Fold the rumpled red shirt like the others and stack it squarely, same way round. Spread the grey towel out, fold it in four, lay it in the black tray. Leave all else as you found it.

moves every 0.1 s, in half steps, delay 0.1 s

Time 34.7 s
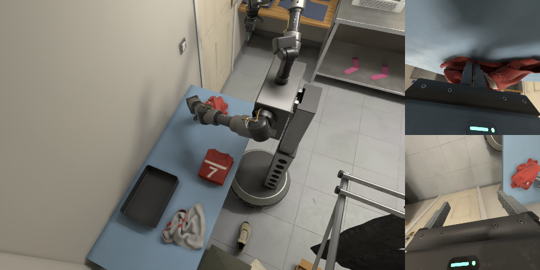C559 R561785625500600500459500409110e620703608 L491888537559574533452500587005e482801470

L499504497
hold
hold
L500506500
hold
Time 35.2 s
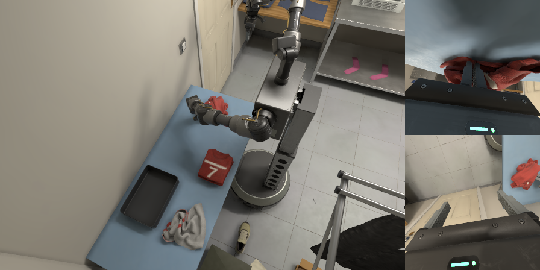C559 R561785625500600500459500409110e620703608 L491888537559574533452500587005e482801469

hold
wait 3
L499504497
hold
hold
hold
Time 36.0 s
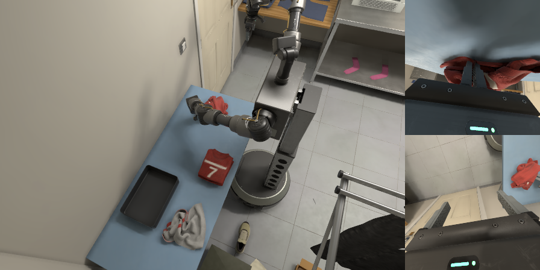C559 R561785625500600500459500409110e620703608 L491888537559574533452500588005e482801469

L500506500
hold
hold
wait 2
L499504497
hold
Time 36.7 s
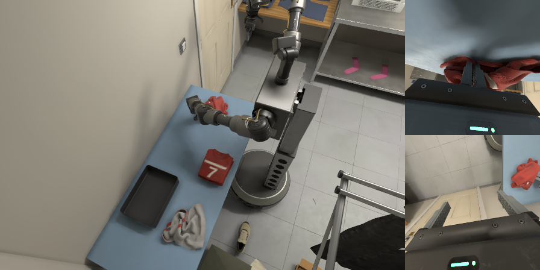C559 R561785625500600500459500409110e620703608 L491888537559574533452500588005e482801470

hold
hold
L500506500
hold
hold
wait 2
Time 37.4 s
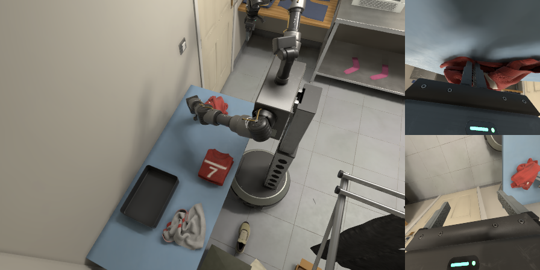C559 R561785625500600500459500409110e620703608 L491888538559574533452500587005e482801470

L499504497
hold
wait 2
L500506500
hold
hold
